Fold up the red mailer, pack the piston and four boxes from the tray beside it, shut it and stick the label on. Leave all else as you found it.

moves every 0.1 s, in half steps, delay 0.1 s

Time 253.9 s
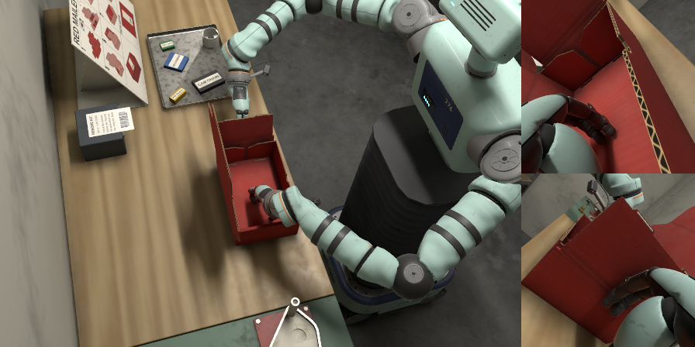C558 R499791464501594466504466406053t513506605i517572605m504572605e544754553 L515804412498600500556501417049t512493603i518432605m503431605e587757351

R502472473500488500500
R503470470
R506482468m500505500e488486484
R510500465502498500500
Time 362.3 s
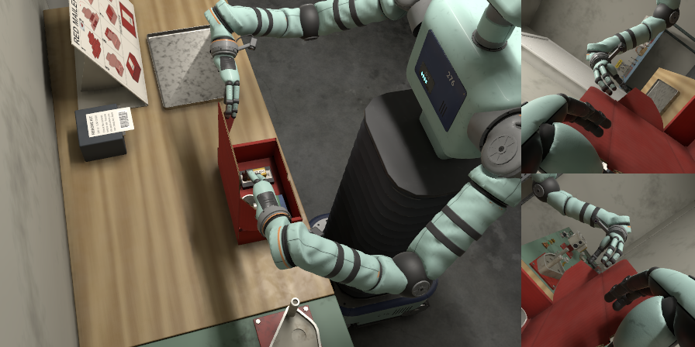C558 R491748448496587451517452414070t513498605i518580605m504581606e542751525 L507748389472587541527548416071t513502605i518419605m504419605e586755351

L500498502
hold
hold
hold
R514492488488514501500t500494499i500507499m500506499 L508502484509502487500t500505500i500495500m500494500
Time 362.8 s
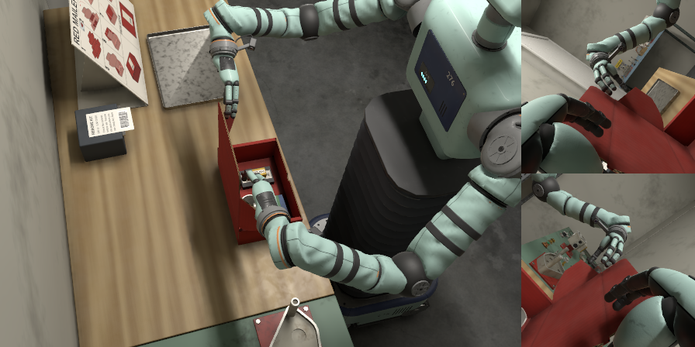C558 R491748448496587451517452414070t513498605i518580605m504581606e541751525 L506748389472587541527548417071t513502605i518419605m504419605e586755351

R528488479476532504500t500492499i500509499m500509500 L516508465522502474500t500508499i500492499m500491500
R536484472468542506500 L520510456527502469500
R539482468464546505500e586584466 L523510453529502466500t500504499
R539482466462548505500e599584443 L523512453530502464500
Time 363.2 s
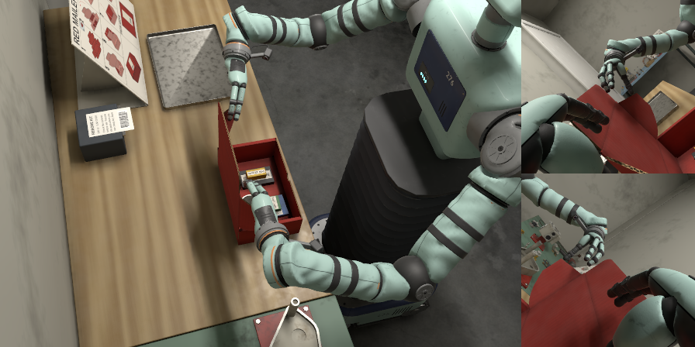C558 R495746444483578440501440420081t513491604i518589604m504588606e551761525 L509750383487584553534554423081t513509604i518412605m504412605e587753348

R537482464462550505500e602570436 L518514454531504466500
R519484450464548505500e586548431 L497512462527504469500
R500486434467546506500e567530420 L476510469522502472500
R484488426468542506500e547516408 L459504483513500485500e440462525
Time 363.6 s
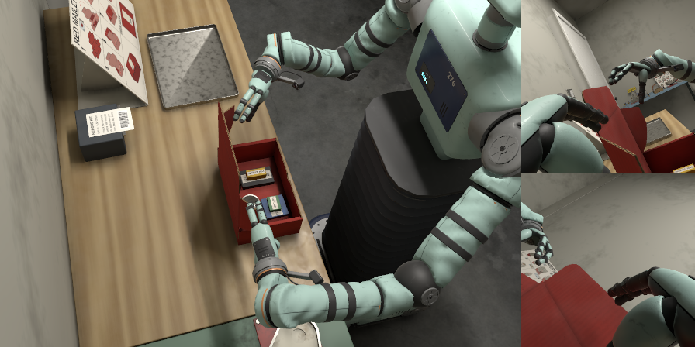C558 R501742435457560432478420444081t513490603i518589604m504590606e572776512 L512753374509570571547560435081t513510603i518411604m504410605e586748345

R474492426472534505500e531504408 L454500499503500495500e438464534
R480504445483524504500e518498440 L471498509
R497518470493514504500e513500478
R521518495e520506505
